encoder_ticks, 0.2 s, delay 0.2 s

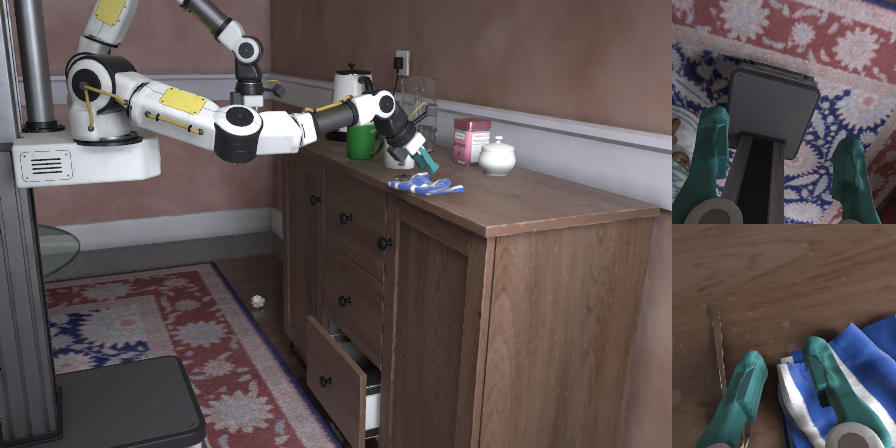R joints 38 112 119 60 48 -57 11, 728 -261 845, 70 5 -71, 6 -100 0, 26. L joints -23 18 1 114 0 48 24, 401 26 895, 0 0 -100, 0 -100 0, 72. Torso joints 571. Camera -12 -1481 1109, 38 88 -28, 92 -39 1
2477,3327,3401,2731,2594,1398,2173,26,1781,2255,2055,3347,2044,2590,2325,72,571

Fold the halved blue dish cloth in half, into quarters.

2452,3292,3401,2733,2506,1285,2384,60,1781,2255,2055,3347,2044,2591,2324,72,571
